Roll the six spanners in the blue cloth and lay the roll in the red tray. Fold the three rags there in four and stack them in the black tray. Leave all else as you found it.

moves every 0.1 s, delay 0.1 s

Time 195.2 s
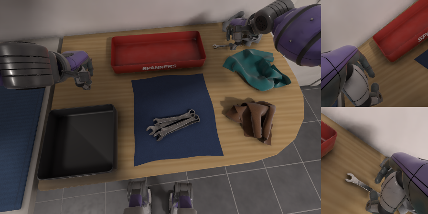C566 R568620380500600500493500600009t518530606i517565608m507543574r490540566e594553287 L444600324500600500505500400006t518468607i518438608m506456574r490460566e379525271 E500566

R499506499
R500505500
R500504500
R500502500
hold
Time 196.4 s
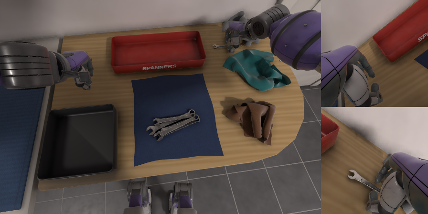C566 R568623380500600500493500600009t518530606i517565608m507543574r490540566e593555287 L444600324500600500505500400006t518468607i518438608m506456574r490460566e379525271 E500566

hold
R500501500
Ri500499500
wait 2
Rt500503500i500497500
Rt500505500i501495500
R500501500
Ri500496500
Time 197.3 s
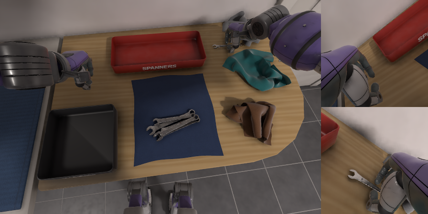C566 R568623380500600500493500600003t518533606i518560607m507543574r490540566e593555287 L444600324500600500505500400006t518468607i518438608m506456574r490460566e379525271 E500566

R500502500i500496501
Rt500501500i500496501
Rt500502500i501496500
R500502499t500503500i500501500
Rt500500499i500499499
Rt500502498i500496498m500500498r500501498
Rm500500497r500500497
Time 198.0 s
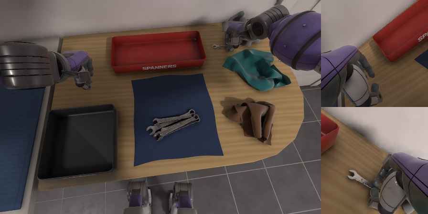C566 R568623380500600501493499600000t517536606i519556607m507543573r490541565e593555287 L444600324500600500505500400006t518468607i518438608m506456574r490460566e380525271 E500566

Rm500500497r500500497
Rm500500497r500500497
Rm500500497
Rr500501498
hold
hold
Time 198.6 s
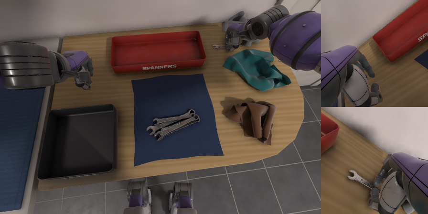C566 R568623380500600501493499600000t517536605i519556607m507543568r490541560e593555287 L444600324500600500505500400006t518468607i518438608m506456574r490460566e380525271 E500566

hold
R500497500
R500493499
R501490500t501503499i501496498m500501499r500500499
R501490500
R500490501t501505498i501495498m500501498r500501498
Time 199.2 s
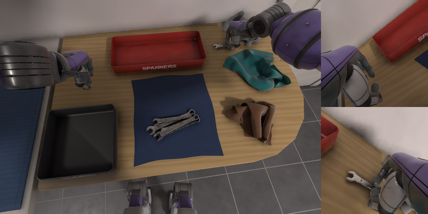C566 R568621380500600500493500600000t518535606i519555607m507544568r490541560e594554287 L444600324500600500505500400006t518468607i518438608m506456574r490460566e379525271 E500566

R499490501
Rm500500497r500501498
R500498500
hold
hold
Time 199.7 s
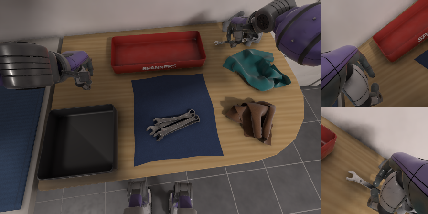C566 R568617380500600500493500600000t518535606i519555608m507544564r490543557e594553287 L444600324500600500505500400006t518468607i518438608m506456574r490460566e379525271 E500566

R499490496
R498480493
R496473488499500500500
R493473483498499500500
R490479478498497500500
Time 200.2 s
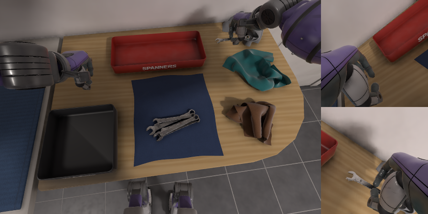C566 R567609376500600500493500600000t518535606i519555608m507544564r490543557e600549283 L444600324500600500505500400006t518468607i518438608m506456574r490460566e379525271 E500566

R487487474498496500500
R484493469497496500500
R481495466496496499500e512493488
R479496463496496499500
R477496461497497500500
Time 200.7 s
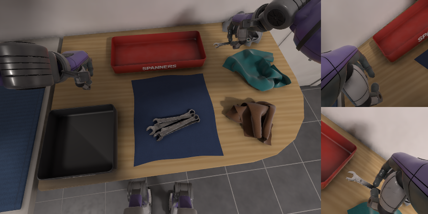C566 R559603361501600496486504599000t518535606i519555608m507544564r490543557e606546277 L444600324500600500505500400006t518468607i518438608m506456574r490460566e379525271 E500566

R474497459497497500500
R474498460496496500500
R474499462496496500500
R474500463496496500500
R474500465497496499500
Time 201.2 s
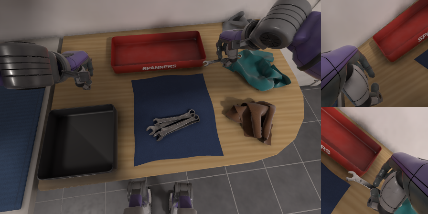C566 R546602340502600491480509598000t518535606i519555608m507544564r490543557e609547273 L444600324500600500505500400006t518468607i518438608m506456574r490460566e379525271 E500566

R472501465497496499500e496503504
R470502464496496499500
R469502464496497499500
R468503463496497500500
R468504465497496500500
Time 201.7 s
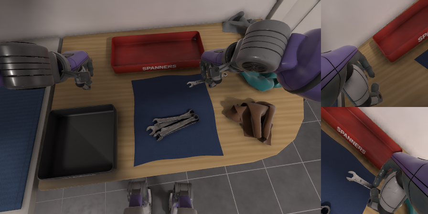C566 R530603320505599486474515595000t518535606i519555608m507544564r490543557e604552276 L444600324500600500505500400006t518468607i518438608m506456574r490460566e380525271 E500566

R470505467497496499500
R470506467497497499500
R473506470497497499500e479515513
R476508473497496499500
R481512478497497499500
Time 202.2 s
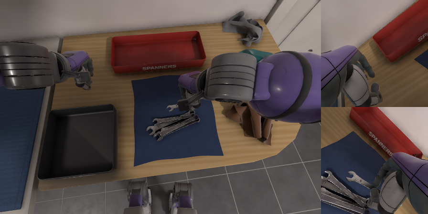C566 R515605303507598481468520593000t518535606i519555608m507544564r490543557e594560282 L444600324500600500505500400006t518468607i518438608m506456574r490460566e380525271 E500566

R486516481497498499500
R491520487
R495521491
R498513496
R499505499t500504498i500497499m500500501r500500501
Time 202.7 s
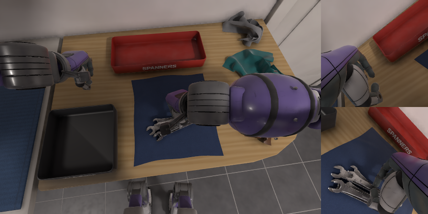C566 R509615296509597478466523591000t518535606i519555608m507544564r490543557e590567281 L444600324500600500505500400006t518468607i518438608m506456574r490460566e379525271 E500566

hold
Rt501504498m500500502r500499502
hold
R500502500
R500504500
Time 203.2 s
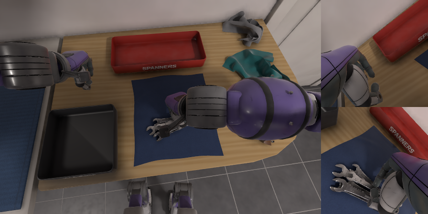C566 R509615296508597479466523591000t518535606i519555608m507544566r490542559e589567280 L444600324500600500505500400006t518468607i518438608m506456574r490460566e379525271 E500566

R500505500
R501505500
R501505500
R500505500
R500504500
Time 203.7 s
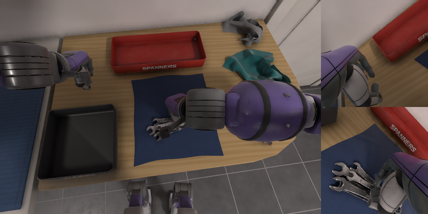C566 R509618296508597478466523591000t518535606i519555608m507544566r490542559e590568279 L444600324500600500505500400006t518468607i518438608m506456574r490460566e379525271 E500566

hold
R500500500
hold
hold
Rt500503499i500498499m500500501
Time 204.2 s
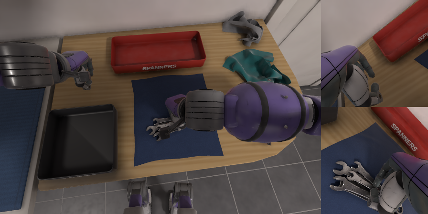C566 R509618296508597478466523591000t518535606i519555608m507544566r490542559e590568279 L444600324500600500505500400006t518468607i518438608m506456574r490460566e379525271 E500566

Rt500501500i500499500m500500501
Rt500499500i500501500m500500499
Rt500498500i500502500m500500499
Rt500497500i500502500
Rt500496500i499506500m500500502r500500501
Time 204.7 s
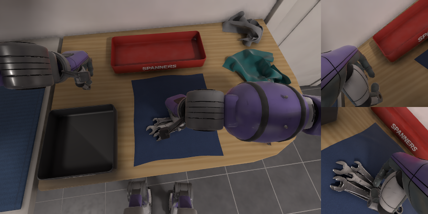C566 R509618296508597478466523591002t518534606i519557608m507544566r490542559e590568279 L444600324500600500505500400006t518468607i518438608m506456574r490460566e379525271 E500566

Rt500498500r500499502
Rm500499504r500499503
Rt500501500m500499505r500499504
Rm499500505r500500504
Rr500500503
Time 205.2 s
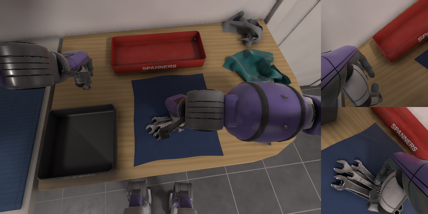C566 R509618296508597478466523591005t518532606i518562608m507543572r490540564e590568279 L444600324500600500505500400006t518468607i518438608m506456574r490460566e380525271 E500566

Rm500500502
hold
Rm500500501
hold
R500496500
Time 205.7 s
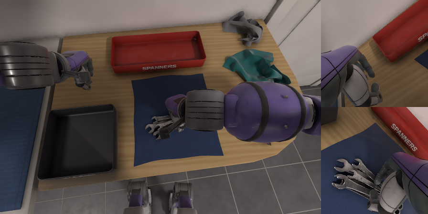C566 R509618296508597478466523591005t518532606i518562608m506543574r490541566e590568279 L444600324500600500505500400006t518468607i518438608m506456574r490460566e379525271 E500566

R500487501500499501500
R502478503501500501500e503490507
R507475506502502501500e507487506
R515476510503504501500e514484500
R527480515503505501500e525479491
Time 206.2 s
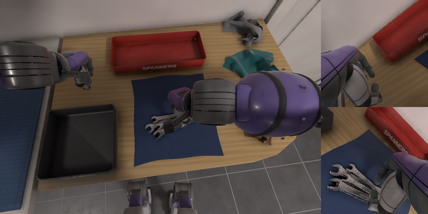C566 R512608298506598481468520593005t518532606i518562608m506543574r490541566e593563281 L444600324500600500505500400006t518468607i518438608m506456574r490460566e380525271 E500566

R538483520504506501500
R544486523504507501500
R545488523504507501500
R543489521506506501500
R541490519507506501500
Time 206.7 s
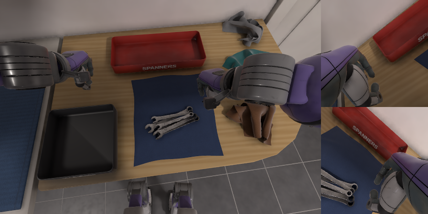C566 R536600311502599490480510597005t518532606i518562608m506543574r490541566e611548268 L444600324500600500505500400006t518468607i518438608m506456574r490460566e379525271 E500566

R539492518508506501500
R537494517507506501500
R529496513506504501500
R520497509504503501500
R509499504
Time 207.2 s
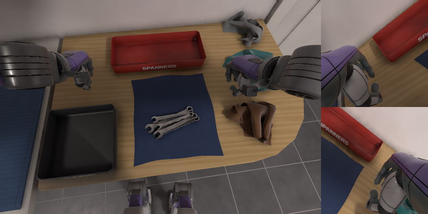C566 R551598318500600500488500599005t518532606i518562608m506543574r490541566e619538255 L443600324500600500505500400006t518468607i518438608m506456574r490460566e379525271 E500566

hold
R500500500
hold
R500498501501500500500 L500498500e499504497
R499491501e499499497 L501491501e497512490
R499482501e498496494 L500482501501500500500e497512485
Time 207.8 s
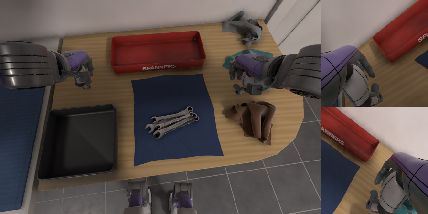C566 R551597319500600501488499599005t518532606i518562608m506543574r490541566e619539254 L444600325500600500505500400006t518468607i518438608m506456574r490460566e379528270 E500566

R500475500e497493492 L499475501e498507483
R501474500501500500500e497492492 L499474500e500503485
R500476500e496494492 L500476500e501504486
R500482499500500500500e495497492 L500482500e504504487
R500491499499500500500e493501492 L500491499e506507487
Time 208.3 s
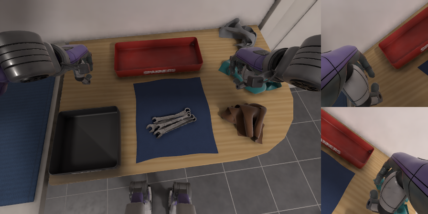C566 R551597323500600502488498599005t518532606i518562608m506543574r490541566e617548254 L443599329500600500505500400006t518468607i518438608m506456574r490460566e379544266 E500566

R500500499e494505494 L500500499499500500500e505511491
R500502499499500500500
hold
hold
hold
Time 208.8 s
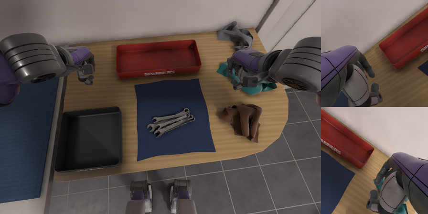C566 R551599323500600500488500599005t518532606i518562608m506543574r490541566e616551253 L444601329500600499505499400006t518468607i518438608m506456574r490460566e380548264 E500566

B499498502
B494492506
B488484512
B483476518
B479471522
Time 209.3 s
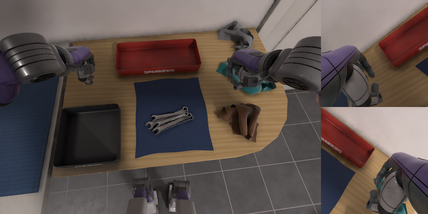C566 R552599323500600500488500599005t518532606i518562608m506543574r490541566e615551253 L444601329500600499505499400006t518468607i518438608m506456574r490460566e379548266 E500566

B478469524
B478469524
B481472521
B485479516
B491487510
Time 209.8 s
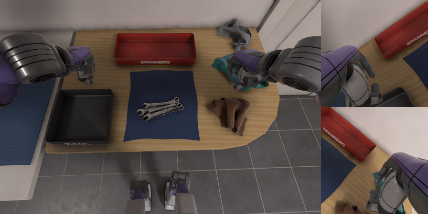C566 R551599323499600500488499599005t518532606i518562608m506543574r490541566e615551254 L443601329500600500505500400006t518468607i518438608m506456574r490460566e380548265 E500566

hold
L498501501
hold
hold
hold
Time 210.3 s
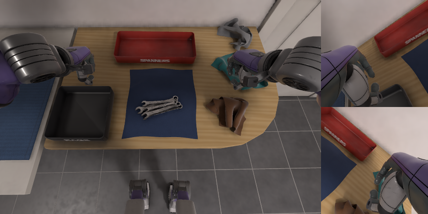C566 R551599323500600500488500599005t518532606i518562608m506543574r490541566e616551253 L444601329500600499505499400006t518468607i518438608m506456574r490460566e380548264 E500566

hold
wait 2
Lt500501502i499498504m500500502
Lt500509510i498488513m499501513r500502508
Lt500525517i498472517m498486536r499495532
Lt501536514i503467511m497454546r497464552
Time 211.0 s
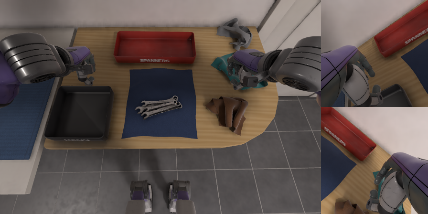C566 R551599323500600500488500599005t518532606i518562608m506543574r490541566e616551253 L443601329500600500505500400025t518479618i516422622m505456593r489462579e380548264 E500566

Lt498531506i504475503m498440533r498436543
Lt497519499i504488499m500454512r499442519
Li502494498m501478500
Lt499503499r500490498
Lm500498500
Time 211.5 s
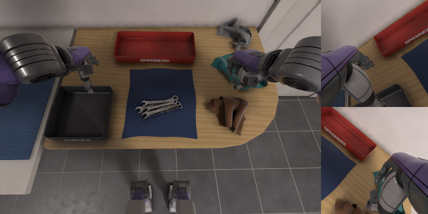C566 R551599323500600500488500599005t518532606i518562608m506543574r490541566e616551253 L444601329500600500505500400096t515511623i520399626m504394625r488395622e380548264 E500566

hold
Rt500498502i500502503m500500502r500500501
Rt500490511i498512512m499501514r500498508
Rt500476517i498528516m498517537r499504532
Rt498465514i503533511m498548546r497536552
Rt498469505i504524503m499558532r494562543
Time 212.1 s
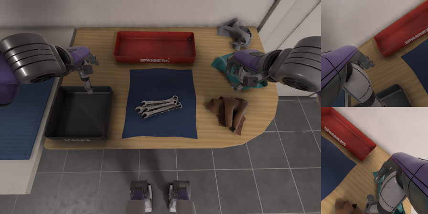C566 R551599323500600500488500599053t517508624i517591625m504562614r488547603e616551253 L444601329500600500505500400096t515512623i520399626m504393626r488394621e380548264 E500566

Rt498481499i504514499m500537512r498553520
Rt499491499i502507499m500520501r502529502
Rt499496499r502513498
hold
hold
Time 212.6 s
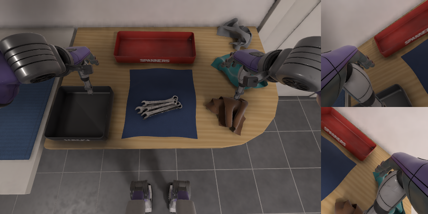C566 R551599323500600500488500599096t515488623i521606624m504605626r487605622e616551253 L444601329500600500505500400096t515512623i520399626m504393626r488394621e380548264 E500566

hold
R490502500t500511501i500495501m500495499r500494500
R478504499500499500500i500490501m500490499r500489500
R465507499500498500500t500509501i500493501m500488500r500488500
R457511498500498500500t500505500i500495500m500494500r500495500
